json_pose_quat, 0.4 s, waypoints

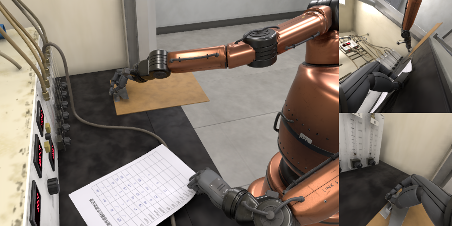R 759 -265 25, 59 0 -80, 20 -97 14, 0, tips 18 32 103, 14 48 105, 5 37 58, -8 34 51. L 637 211 26, 28 -55 -78, -37 69 -62, 0, tips 12 -32 106, 14 -44 106, 5 -37 56, -9 -35 49. Camera 834 647 597, -23 -77 -60, -96 29 0
{"right": {"position": [0.759, -0.265, 0.025], "rotation": [0.037, 0.943, 0.116, 0.310], "gripper": 0.000, "thumb": [0.018, 0.032, 0.103], "index": [0.014, 0.048, 0.105], "middle": [0.005, 0.037, 0.058], "ring": [-0.008, 0.034, 0.051]}, "left": {"position": [0.637, 0.211, 0.026], "rotation": [0.074, -0.228, 0.917, -0.320], "gripper": 0.000, "thumb": [0.012, -0.032, 0.106], "index": [0.014, -0.044, 0.106], "middle": [0.005, -0.037, 0.056], "ring": [-0.009, -0.035, 0.049]}}

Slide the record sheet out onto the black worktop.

{"right": {"position": [0.759, -0.266, 0.015], "rotation": [0.035, 0.945, 0.115, 0.303], "thumb": [0.013, 0.030, 0.104], "index": [0.014, 0.047, 0.104]}, "left": {"position": [0.627, 0.232, 0.028], "rotation": [0.074, -0.228, 0.917, -0.319], "gripper": 0.019, "thumb": [0.013, -0.018, 0.104], "index": [0.013, -0.062, 0.105], "middle": [0.005, -0.036, 0.063], "ring": [-0.009, -0.033, 0.055]}}
